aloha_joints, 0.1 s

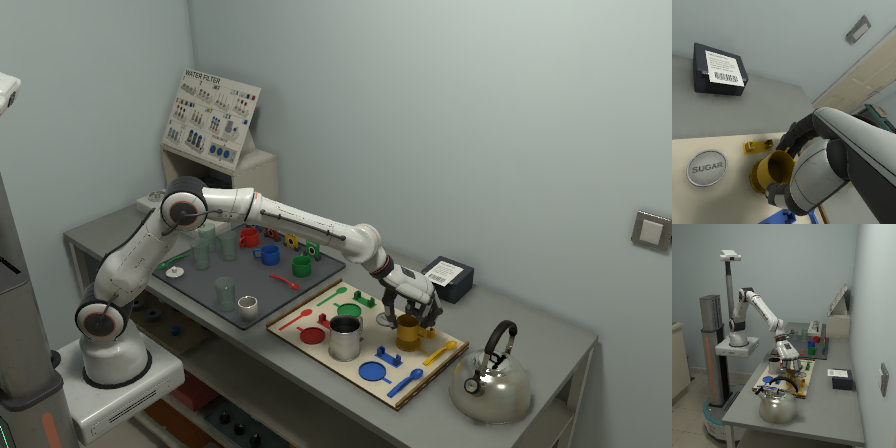R joints 44 33 81 -9 34 -9, 616 -506 87, 0 0 -100, 72 -69 0, 53, tips 22 28 177, 34 102 178, 9 102 178, -14 61 79, -31 60 72. Torso joints 459. Base. Camera -514 -1250 1113, 66 58 -48, 66 -75 -1
[0.767, 0.571, 1.407, -0.151, 0.598, -0.156, 0.39, 0.022, 0.028, 0.177, 0.034, 0.102, 0.178, 0.009, 0.102, 0.178, -0.014, 0.061, 0.079, -0.031, 0.060, 0.072, 0.459, 0.000, 0.000, 0.000]

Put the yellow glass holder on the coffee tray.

[0.767, 0.579, 1.405, -0.148, 0.592, -0.155, 0.28, 0.023, 0.048, 0.173, 0.032, 0.090, 0.176, 0.009, 0.094, 0.175, -0.014, 0.062, 0.079, -0.031, 0.059, 0.073, 0.459, 0.000, 0.000, 0.000]
